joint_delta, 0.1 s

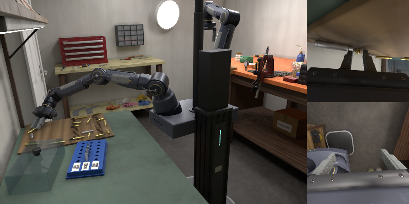R joints 51 -13 38 80 -12 105 -17, 303 -347 408, 0 0 -100, 0 -100 0, 110. L joints 45 68 -32 29 -42 67 -80, 315 834 25, -57 60 -56, -73 -69 0, 24. Torso joints 528. Base. Camera -1065 839 547, 84 -45 -31, -48 -87 -4

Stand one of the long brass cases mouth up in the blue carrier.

R500500500500500500500500 L501501501499501499500476 B500500500
